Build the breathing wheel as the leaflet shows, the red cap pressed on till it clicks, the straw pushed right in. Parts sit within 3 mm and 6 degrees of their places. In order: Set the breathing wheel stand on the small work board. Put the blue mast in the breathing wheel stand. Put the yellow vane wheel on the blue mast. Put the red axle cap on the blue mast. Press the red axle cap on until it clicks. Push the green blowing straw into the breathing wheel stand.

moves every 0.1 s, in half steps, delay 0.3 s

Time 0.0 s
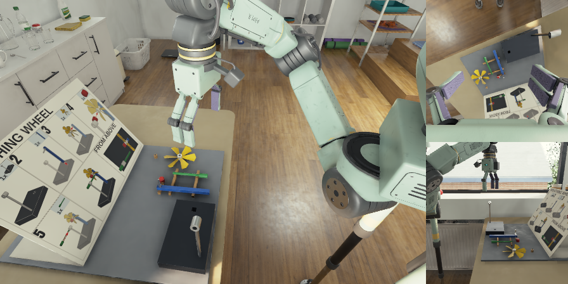C542 R493578349500600500453500412120e553560401

hold
B500498500
B499494500
B498488500
B496482500
B495476500
B494471500
B494466499
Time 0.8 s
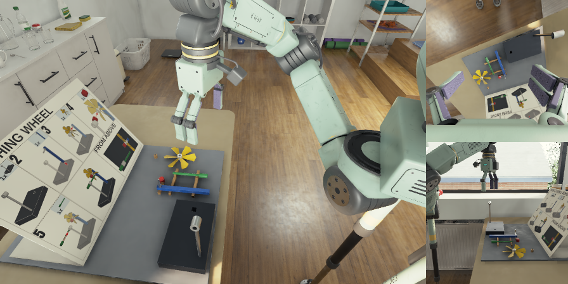C542 R495578352500600500453500412120e555560404

B493463499
B492460500
B491457500
B492457500
B492456499
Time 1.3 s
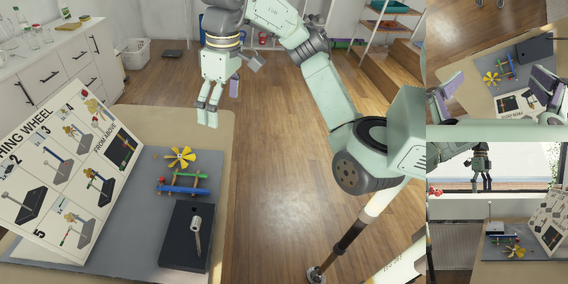C542 R507578366500600500452500412120e567560418

B492457499
B491458499
B492461500
B493463500
B494468500
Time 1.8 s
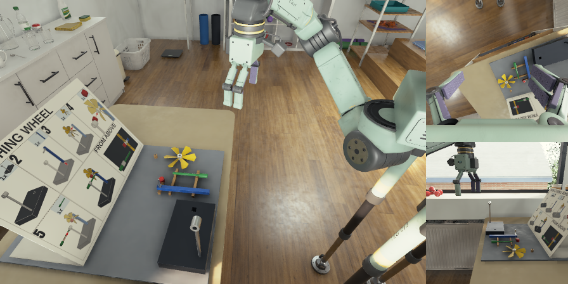C542 R522578384500600500452500412120e582560436

B495472500
B495477500
B496482500
B498489500
hold
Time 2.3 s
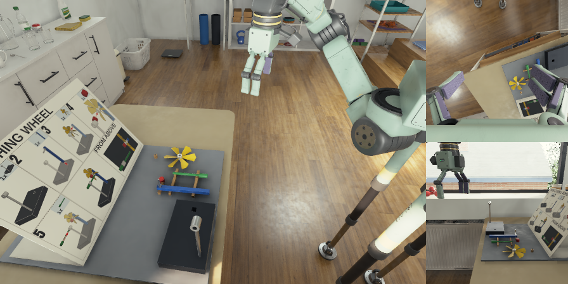C542 R532578397500600500452500412120e592560448

hold
hold
hold
hold
hold
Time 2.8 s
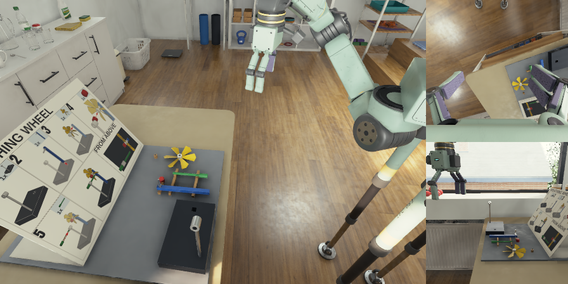C542 R533578399500600500452500412120e594560451

R490508486500506500500
R478516468500516500500
R461530439500528500500
R445540416500538500500e439482461
R436548402500546500500e411502455
R430552395500550502500e396516451
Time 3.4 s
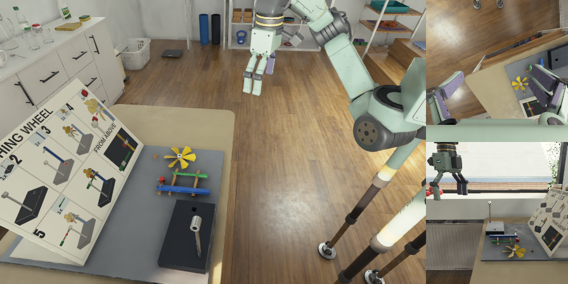C542 R531580395500600500446500416120e590558448

R428554394499550502500e393528445
R428554396499548502500e403522437
R423556401499548502500e406530432
R419556408499548502500e413532428
R412560414499550502500e422528424
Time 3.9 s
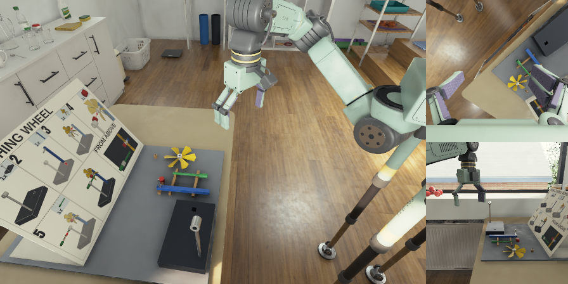C542 R514593369501600500416501445120e565560433

R406564417499550502500
R407564421499548502500
R414564422499546502500
R438570420500540502500
R462578418501532504500
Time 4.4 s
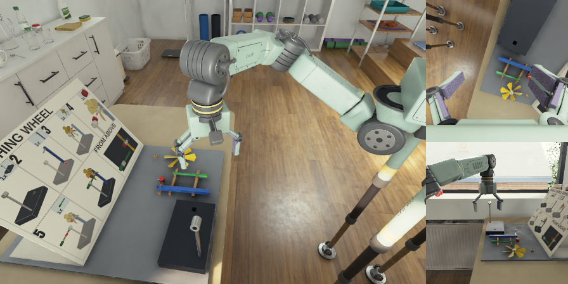C542 R492608346501600500401501486120e545567412

R493584426499518504500
R512582438499510502500
R515566459
R509540479
R503518495
